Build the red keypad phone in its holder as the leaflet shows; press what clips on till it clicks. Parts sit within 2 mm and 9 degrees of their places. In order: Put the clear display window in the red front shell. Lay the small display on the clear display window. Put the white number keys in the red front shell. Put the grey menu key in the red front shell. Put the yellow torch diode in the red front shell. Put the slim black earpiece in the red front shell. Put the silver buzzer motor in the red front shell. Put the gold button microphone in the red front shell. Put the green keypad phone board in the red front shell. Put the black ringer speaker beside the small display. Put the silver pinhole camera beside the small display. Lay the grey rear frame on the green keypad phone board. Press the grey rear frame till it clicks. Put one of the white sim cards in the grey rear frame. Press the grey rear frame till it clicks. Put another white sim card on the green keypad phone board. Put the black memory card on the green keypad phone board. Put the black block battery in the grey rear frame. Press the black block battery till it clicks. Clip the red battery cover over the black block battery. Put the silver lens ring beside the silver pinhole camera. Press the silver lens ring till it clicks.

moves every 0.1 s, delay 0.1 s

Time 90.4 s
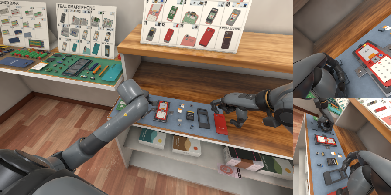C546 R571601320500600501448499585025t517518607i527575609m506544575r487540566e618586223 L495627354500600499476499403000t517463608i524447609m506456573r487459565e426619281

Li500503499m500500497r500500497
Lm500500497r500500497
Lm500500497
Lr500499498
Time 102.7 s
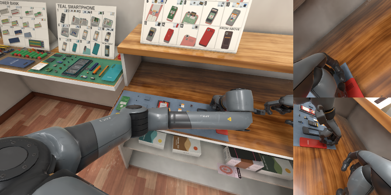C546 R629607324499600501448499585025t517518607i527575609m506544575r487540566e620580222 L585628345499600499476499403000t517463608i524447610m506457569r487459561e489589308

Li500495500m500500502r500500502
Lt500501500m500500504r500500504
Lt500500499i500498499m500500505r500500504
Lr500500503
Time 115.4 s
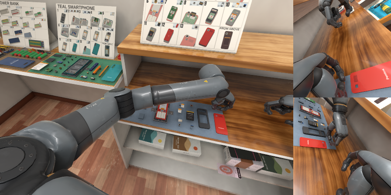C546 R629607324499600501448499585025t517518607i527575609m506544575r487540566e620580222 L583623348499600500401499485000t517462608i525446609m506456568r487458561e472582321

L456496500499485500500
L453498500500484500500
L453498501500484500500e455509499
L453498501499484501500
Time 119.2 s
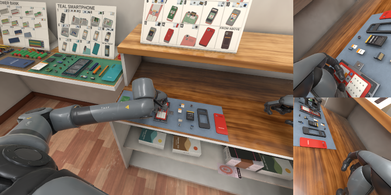C546 R629607324499600501448499585025t517518607i527575609m506544575r487540566e620580222 L514625349500600498444498417000t517465608i525442610m506456575r487460566e413591307

L488489503500509500500
L474491506500517500500t500502500i500498500
L460494507500526500500t500508500i501492499
L452496509500532500500t500513500i501487500
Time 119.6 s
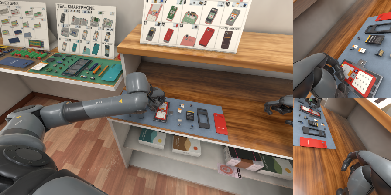C546 R629607324499600501448499585025t517518607i527575609m506544575r487540566e620580222 L506621350499600498430498428000t517466608i525441609m506456575r487460566e401581303

L449498510500534499500t500516501i501484500
L449500511500534499500t500511499i501488500
L449502512500533500500t500508500
R501500500 L451504512500533500500
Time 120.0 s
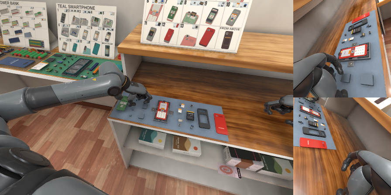C546 R629607324499600501448499585025t517518607i527575609m506544575r487540566e621580222 L484621355499600499404499471025t517481608i527425609m506456575r487460566e390563296

L458505509500529499500i500499500
L468506506500523499500
L482507503499513500500
R500500500 L493506501499504501500
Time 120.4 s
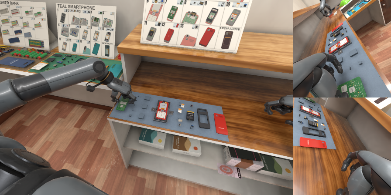C546 R629607324499600501448499585025t517518607i527575609m506544575r487540566e621580222 L469623358501600500400501509028t517484608i527423609m506456575r487460566e390565295

L498504500
hold
hold
hold
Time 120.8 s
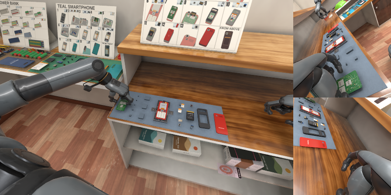C546 R629607324500600501448499585025t517518607i527575609m506544575r487540566e621580222 L468624358500600499400500510028t517484608i527423609m506456575r487460566e390565295

hold
L501504500
L501508500
L500508500
L499506500
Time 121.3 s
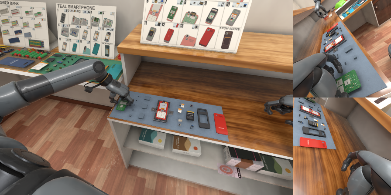C546 R629607324500600501448499585025t517518607i527575609m506544575r487540566e621580222 L468627358500600499400500510028t517484608i527423609m506456575r487460566e391566295

hold
hold
Lt501497499i500503500
Lt500495499i499505500
hold
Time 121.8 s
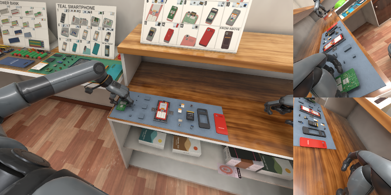C546 R629607324499600501448499585025t517518607i527575609m506544575r487540566e621580222 L468627358500600499400500510026t517483608i527425609m506456575r487460566e391567295

Lt500496500i500505500
Lt500501500i500501500
Lt501499500i500503499m500500499r500500499
Lt501497499i500505498m500500497r500500497
hold
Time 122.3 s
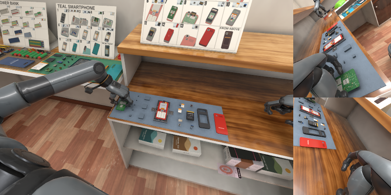C546 R629607324499600501448499585025t517518607i527575609m506544575r487540566e621580222 L468627358500600499400500510023t517481608i526428609m506456574r487460565e390567295

Lt500495499i499505498m500500497r500500497
Lm500500497r500500497
Lm500500497
L500499500m500500497r500500497
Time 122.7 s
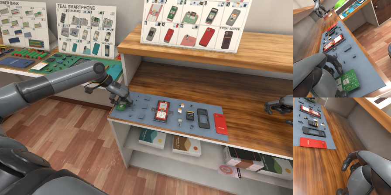C546 R629607324500600501448499585025t517518607i527575609m506544575r487540566e621580222 L468627358500600499400500510023t517481608i526428609m506456570r487460561e390567295

L500494500
L502489499m500500497r500499497
L511488497
L523490494
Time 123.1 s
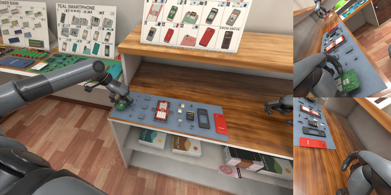C546 R629607324500600501448499585025t517518607i527575609m506544575r487540566e621580222 L470624358500600499400500510023t517481608i526428609m506456567r487459558e391566296

R500500500 L534492492m500500497r500499498
L541494490
R500500499 L544496489
R500500500 L544497488
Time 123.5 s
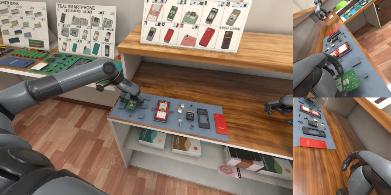C546 R629607324500600501448499585025t517518607i527575609m506544575r487540566e621580222 L486621354499600499400500510023t517481608i526428609m506456564r486458556e396570301

L544498488
L544500489
L545502489
L543503489
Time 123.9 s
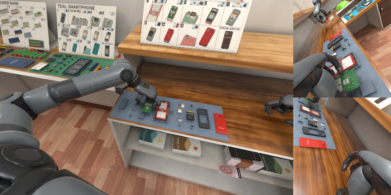C546 R629607324500600501448499585025t517518607i527575609m506544575r487540566e621580222 L505621349499600499400499510023t517481608i526428609m506456564r486458556e406577309

L536504490
L528504492
L516505496
L505505499
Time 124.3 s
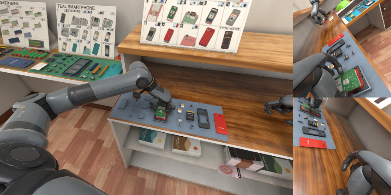C546 R629607324500600501448499585025t517518607i527575609m506544575r487540566e620580222 L517623346499600499400499510023t517481608i526428609m506456564r486458556e414582313

hold
L499501500
hold
hold
hold
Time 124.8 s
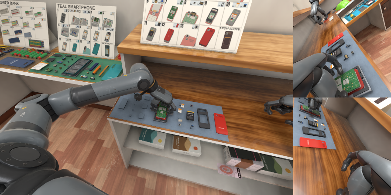C546 R629607324499600501448499585025t517518607i527575609m506544575r487540566e620580222 L518624346500600499400500510023t517481608i526428609m506456564r486458556e414582313

L500502500
L500504500500499501500
L500505500
L500503500
L500502500
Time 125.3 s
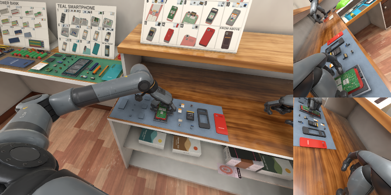C546 R629607324499600501448499585025t517518607i527575609m506544575r487540566e620580222 L518626346499600499400499509023t517481608i526428609m506456564r486458556e414583313

hold
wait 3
Lt501497499i500503499
Lt501500500i500501500
Lt500501500i500499500
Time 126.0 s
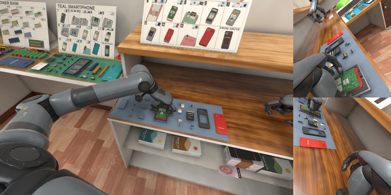C546 R629607324499600501448499585025t517518607i527575609m506544575r487540566e621580222 L518626346499600499400499509023t517481608i526428609m506456564r486458556e414583313

Lt500502500i500498500
Lt499503500i500497500
Lt500502500i500497500m500501505r500501504
Lm500500506r500502506
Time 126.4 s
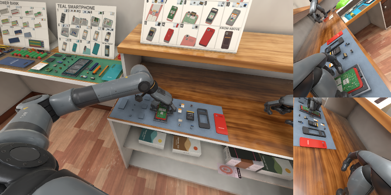C546 R629607324499600501448499585025t517518607i527575609m506544575r487540566e621580222 L518626346499600499400499509027t517484608i527425609m506456565r487458557e414583313

Lm500500506r500502507
Lm500500506r500501506
Lm500500505r500500504
Lt500499500r500500503
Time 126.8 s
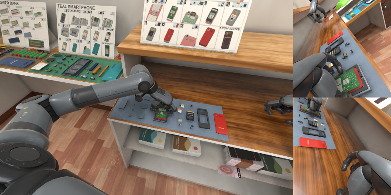C546 R629607324499600501448499585025t517518607i527575609m506544575r487540566e621580222 L518626346499600499400499509027t517484608i527424609m506457573r487460565e414583313

hold
Lm500500501
L499497500
L499492499
L504489497505500499500
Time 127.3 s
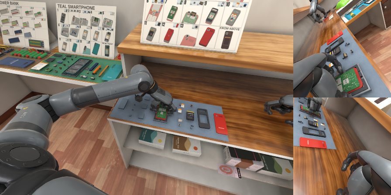C546 R629607324499600501448499585025t517518607i527575609m506544575r487540566e621580222 L517625346499600499400499509026t517483608i527424609m506457575r487460567e414582313

L511490493512500498500
L518493487519500496500t500494500i499506500
L524496483525500494500t500489500i499511500
L528499480528501493500t501495499i500505499m500500499r500500499
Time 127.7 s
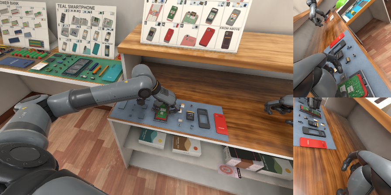C546 R629607324499600501448499585025t517518607i527575609m506544575r487540566e621580222 L523621343503598520400501509022t517480608i526427609m506457575r487460567e414585311

L530502480530501492500t500502500i500501500m500499500r500499500
L528504482528500493500t500501500i500503500
L522506485523500494500m500500501r500500501
L515507490516500496500t500496500
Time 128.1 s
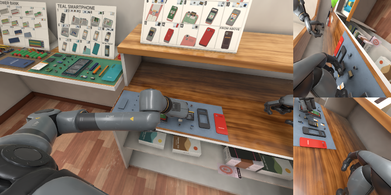C546 R629607324499600501448499585025t517518607i527575609m506544575r487540566e620580222 L535622336512581557401507511017t517477608i526433609m506456575r487459567e419598305

L506507495t500495500
L501505499t501494498i500506497m500500499r500500499
Lt500500499i500501500m500500499
L500501500t500500499i500502499
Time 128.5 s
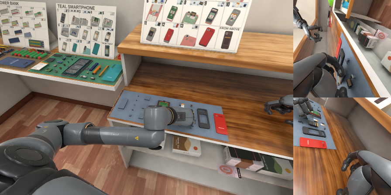C546 R629607324500600501448499585025t517518607i527575609m506544575r487540566e621580222 L538624335514575565401509512008t518472607i525438608m506456575r487460567e420602302

Lt499500501i500497502m500500501
Lt500499501i500498501r500500501
hold
hold
L500504499
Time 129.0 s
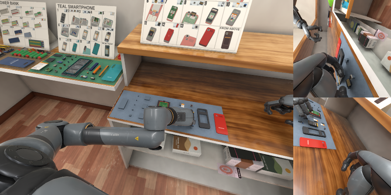C546 R629607324499600501448499585025t517518607i527575609m506544575r487540566e621580222 L538624335514575565401509512010t517472608i526436609m506456575r487460567e420602302

L499508499
L499509499
L500506500
L500503500
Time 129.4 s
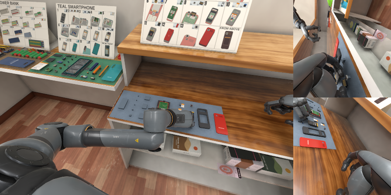C546 R629607324500600501448499585025t517518607i527575609m506544575r487540566e621580222 L538627334514575565401509512010t517472608i526436609m506456575r487460567e420603301

hold
hold
Lt500497500i500503500
Lt500495500i500505500
Li500505500
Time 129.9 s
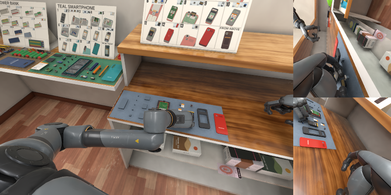C546 R629607324500600501448499585025t517518607i527575609m506544575r487540566e621580222 L538627334514575565401509512008t517471608i525437609m506456575r487460567e420603301

Li500505500
Lt500503500i500501500
Lt500501499i500502499m500500498r500500498
Li500501498m500500497r500500497
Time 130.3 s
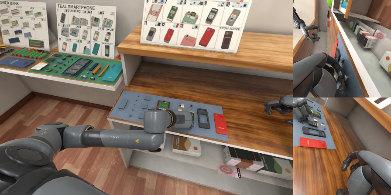C546 R629607324499600501448499585025t517518607i527575609m506544575r487540566e621580222 L538627334514575565401509512004t517469608i525441610m506456575r487460567e420603301

Lt500498499i500503499r500500497
Lm500500497r500500497
hold
Lm500500498
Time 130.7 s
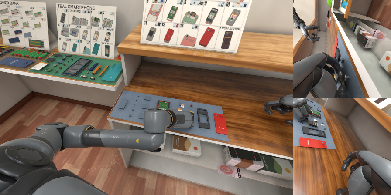C546 R629607324499600501448499585025t517518607i527575609m506544575r487540566e621580222 L538627334514575565401509512004t517470607i525442609m506456572r487460563e420603301

hold
L500496500
L500493500
L500491500
